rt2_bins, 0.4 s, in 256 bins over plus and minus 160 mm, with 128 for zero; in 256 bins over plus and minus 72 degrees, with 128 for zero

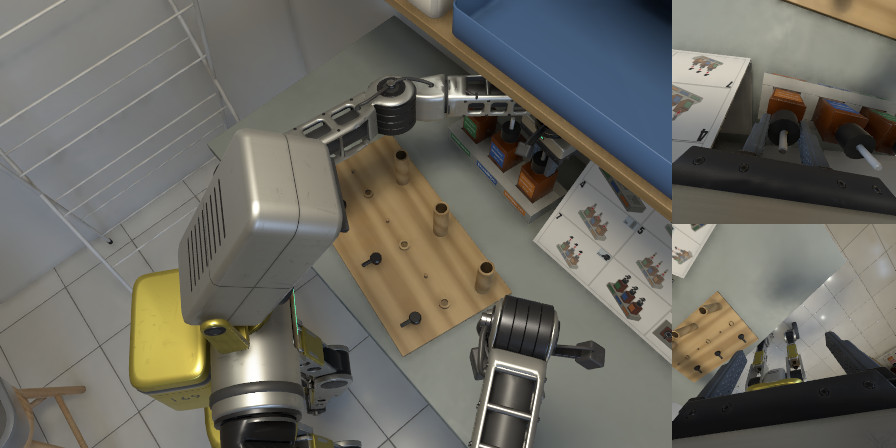R 379 -138 1209, 0 0 -100, 0 -100 0, 110. L 600 321 980, 0 0 -100, -40 92 0, 38. Base. Camera 242 -325 2049, -6 48 -88, 98 -12 -13

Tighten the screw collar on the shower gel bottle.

0 128 128 128 128 128 128 0 128 128 128 128 128 117 201 128 128 128
